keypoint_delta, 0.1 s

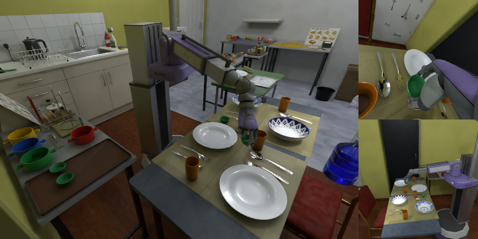R 293 500 619, -1 100 0, -4 0 -100, 49, tips 15 13 122, 24 79 123, 6 77 123, -8 28 65, -17 31 57. Base. Camera 609, -1 53 85, 100 3 0

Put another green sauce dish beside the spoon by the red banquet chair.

R561500498499500484504500513t501515497i499491499m500491497r500500499l500500501 B500500500
